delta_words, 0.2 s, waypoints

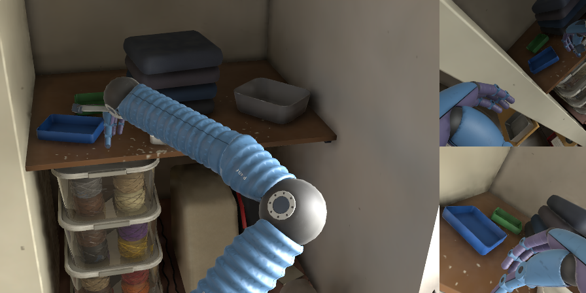R -271 662 1301, -23 94 24, -7 -26 96, 31, tips 15 18 144, 23 64 142, 6 65 142, -10 65 137. L -484 452 1018, 0 100 0, 24 0 -97, 116, tips 15 27 139, 23 -111 142, 6 -111 142, -10 -112 137. Camera 718, 1 47 88, 100 -2 0

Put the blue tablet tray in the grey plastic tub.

R left 52 up 6 away 34 tipaway 2 cw 1 tipleft 2 close 1t500499500i501501500m500500500r500500500 L right 1 away 1
